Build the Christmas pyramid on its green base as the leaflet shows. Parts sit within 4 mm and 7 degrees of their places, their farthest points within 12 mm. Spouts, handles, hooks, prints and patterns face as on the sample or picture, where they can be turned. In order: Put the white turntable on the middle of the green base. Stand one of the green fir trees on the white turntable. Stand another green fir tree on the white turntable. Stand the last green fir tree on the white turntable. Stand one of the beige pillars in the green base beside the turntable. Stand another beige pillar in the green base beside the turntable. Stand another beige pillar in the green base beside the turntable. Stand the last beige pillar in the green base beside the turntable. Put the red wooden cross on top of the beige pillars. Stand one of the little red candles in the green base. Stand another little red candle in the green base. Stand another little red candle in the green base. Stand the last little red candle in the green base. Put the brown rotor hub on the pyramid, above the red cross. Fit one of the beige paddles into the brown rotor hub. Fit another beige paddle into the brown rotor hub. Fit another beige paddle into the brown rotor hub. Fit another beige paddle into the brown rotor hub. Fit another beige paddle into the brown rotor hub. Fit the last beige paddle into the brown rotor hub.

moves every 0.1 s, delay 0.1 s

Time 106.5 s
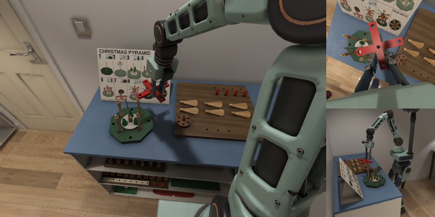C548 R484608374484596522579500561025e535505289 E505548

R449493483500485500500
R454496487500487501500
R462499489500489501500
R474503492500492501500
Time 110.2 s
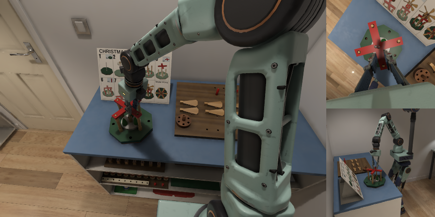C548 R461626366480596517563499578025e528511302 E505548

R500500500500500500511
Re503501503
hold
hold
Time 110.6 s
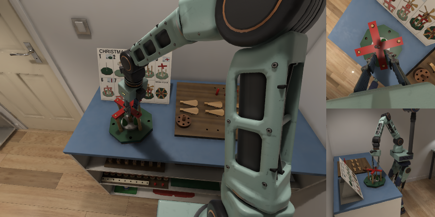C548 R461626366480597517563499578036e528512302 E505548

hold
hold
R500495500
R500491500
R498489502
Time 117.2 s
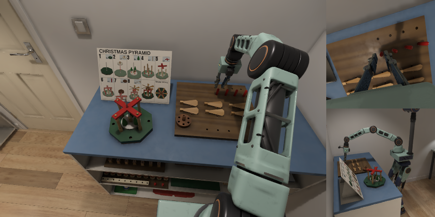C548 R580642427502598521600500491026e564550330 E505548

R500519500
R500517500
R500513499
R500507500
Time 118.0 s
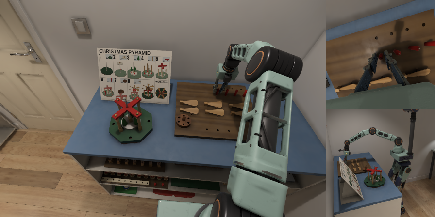C548 R580651427502598521600500491026e564553331 E505548

hold
hold
hold
hold
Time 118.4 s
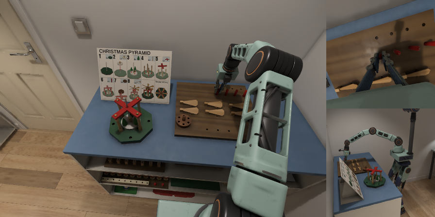C548 R580651427502598521600500491013e564553331 E505548

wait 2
R500495500
R499489499
R496481498499501500500
R490476498499502500500
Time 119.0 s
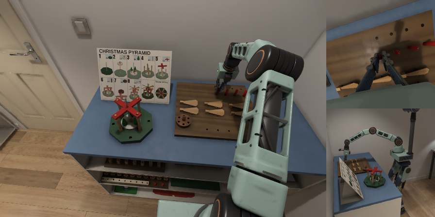C548 R580648427502598521600500491013e563551330 E505548

R476474495500504500500
R463477490500507500500
R455480488500508500500e477471490
R453483488499508500500e475475490
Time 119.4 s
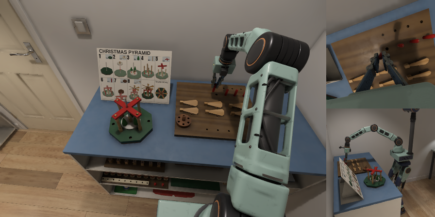C548 R568637424504598521599500483013e555539326 E505548

R452484488499509500500e473478491
R450484488499509500500
R451485487499509500500
R451485487500509500500
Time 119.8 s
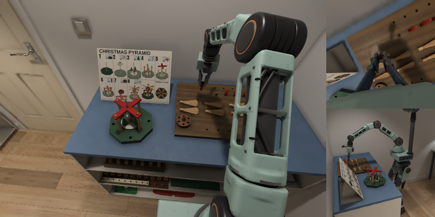C548 R546630419506598520596500470013e543530322 E505548

R451486488500508500500
R449487488499509500500
R449489487499509500500
R450490488500509500500
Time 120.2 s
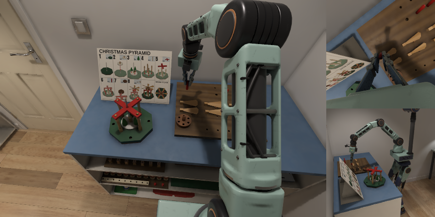C548 R524625413509598519591500458013e530525318 E505548

R450491487500509500500
R450493488500508500500
R449493488500509500500
R449494488500509500500
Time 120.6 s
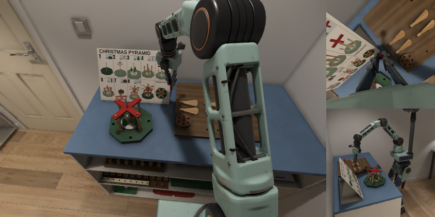C548 R502621407512598518584500446013e518524316 E505548

R448496487500509500500
R449498487500509500500
R448500487500509500500
R449503488500508500500
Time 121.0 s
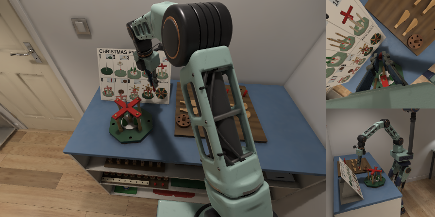C548 R479619401514598516575500434013e505528315 E505548

R451509488500508500500
R454517488500508501500
R461529490500507501500
R473537493500505500500e483522507
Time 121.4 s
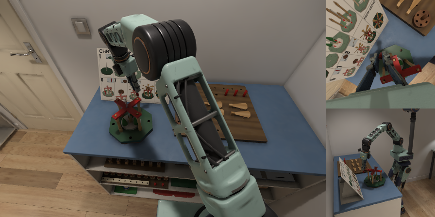C548 R458625396516598514567500426013e493536316 E505548

R486539497e490518507
R494537498e494514506
R499526500501500501500
R500516500
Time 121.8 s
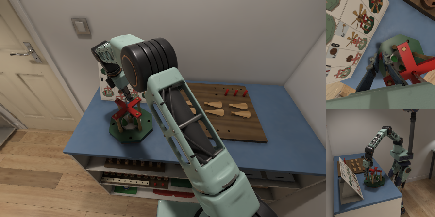C548 R452641394516598513564500423013e490543319 E505548

R501507500
R500502500
R500500500
hold
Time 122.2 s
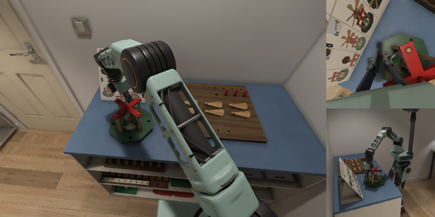C548 R452644394516598514564501423013e489544319 E505548

hold
R500501500
R499503499500500501500
R499505499499500502500
R499505500
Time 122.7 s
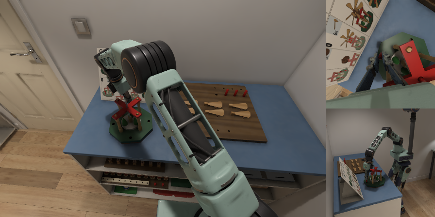C548 R452645394514598514564501423013e490544319 E505548

R500507500
R500508500
R500510500
R500513500
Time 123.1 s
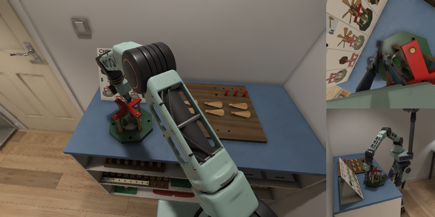C548 R451648394514598513564501423013e489545320 E505548

R500514500
R500513500
R500509500
hold
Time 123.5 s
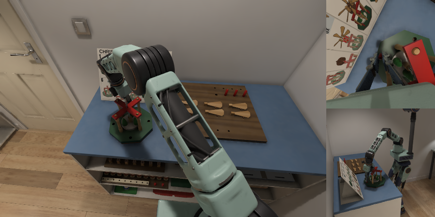C548 R451650395514598514564501423013e489547321 E505548

hold
R500507500
R500504500
R500501500
R500499500
hold
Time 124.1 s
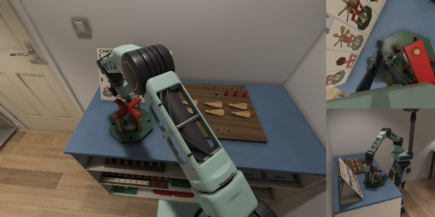C548 R452650394514598513564501423013e489546320 E505548

hold
R500499500500500501510
R500499500500500500509
R500499500500500500500
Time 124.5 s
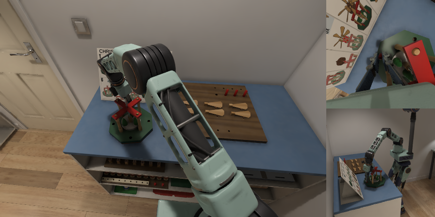C548 R452650394514598513564501423019e489546320 E505548

hold
hold
hold
R500494500
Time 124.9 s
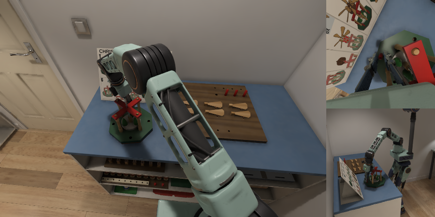C548 R452650394514598513564501423022e489546320 E505548

R500487500
R499475500
R500464500
R504455501
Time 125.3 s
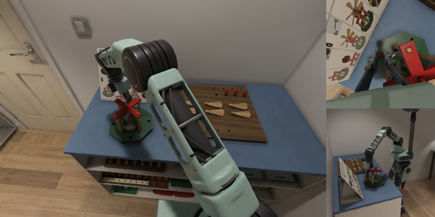C548 R452640394514598513564502423022e491541318 E505548

R511451503500499500500
R524458505500498499500
R538468507500497499504
R551483510501495499500
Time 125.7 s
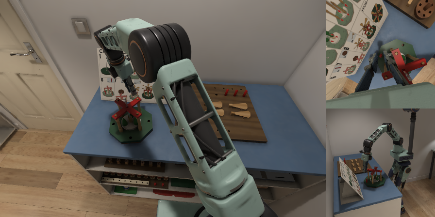C548 R462621396514598514567501425022e498531315 E505548

R558494511501494499500
R561501511501494499500
R561505511501495499500
R561508511501495499500e531492502
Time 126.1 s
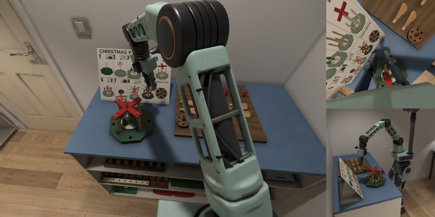C548 R485620401514598517572502431026e508525313 E505548

R561508511501494499500
R561508512501494499500
R560508511501494499500
R561509511501494499500
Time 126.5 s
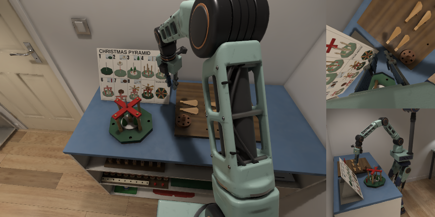C548 R515624407513597520579502439026e524521314 E505548

R561508511501495499500
R561508512501495499500
R560508512501494499500
R562508512501494498500
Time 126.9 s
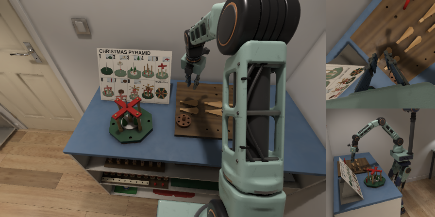C548 R542628412512597523584502446026e537523317 E505548

R562509511501494498500
R560508512502494499500
R560508512502494499500
R562508512502494499500
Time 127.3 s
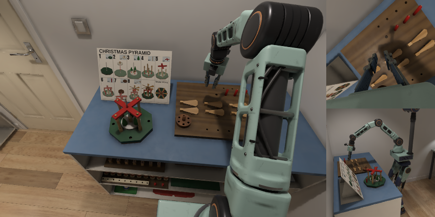C548 R569631417512596525589501454026e550529320 E505548

R561509512501494499500
R561509511501495499500
R558508511502495499500
R550509510502495499500
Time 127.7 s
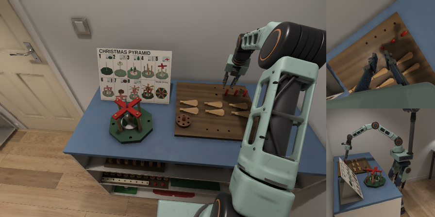C548 R595635422511596527592501461026e565539323 E505548

R539510508502496499500
R525510505501498499500
R513508503501499499500
R505505501
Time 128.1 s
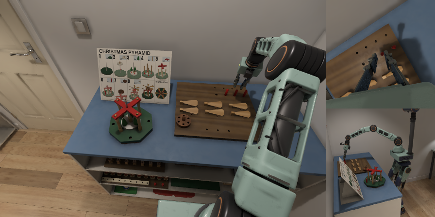C548 R607639424510595529594500465026e572548325 E505548

hold
hold
hold
R500503500
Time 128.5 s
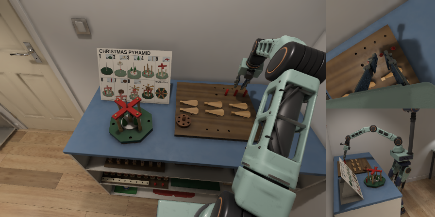C548 R608640424511595530594500465026e572548325 E505548

R500507500
R499514500
R499518501
R500519501
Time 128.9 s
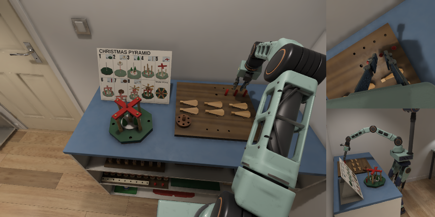C548 R607645424511595529594500465026e572550326 E505548

R500517500
R500513500
R500507500
R500503500
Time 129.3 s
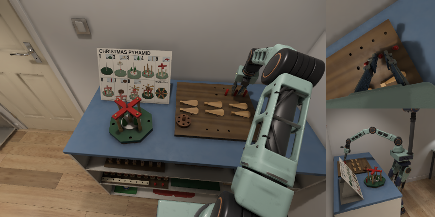C548 R608651425511595530594500465026e573553327 E505548

hold
R500500500499500500474
R500500500e504502498
Re504501498
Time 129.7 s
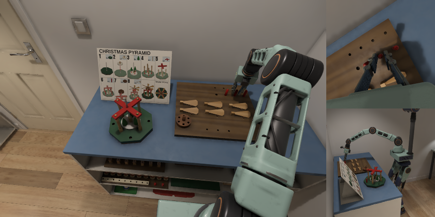C548 R607651425511595529594500465017e573553327 E505548

hold
hold
hold
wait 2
R500495500
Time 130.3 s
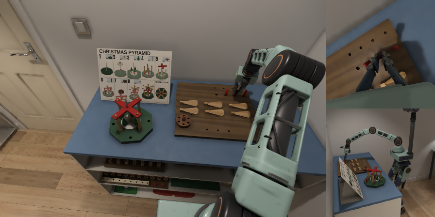C548 R608651424511595529594500465013e574553327 E505548

R500487500
R499474500
R497465499500499500500
R487463495500497500500
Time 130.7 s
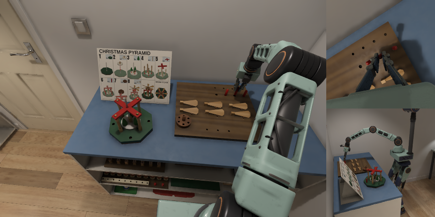C548 R607641424511595529594500466013e573548325 E505548

R476469491500495500500
R464479486500492500500
R454488482500489501500
R449497480500488501500
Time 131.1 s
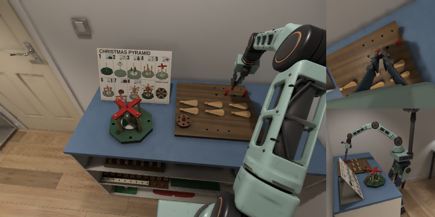C548 R592631419507595531597500477013e568534317 E505548

R448502479499488501500
R448505479499488500500
R448505479499488500500
R448504480499488501500
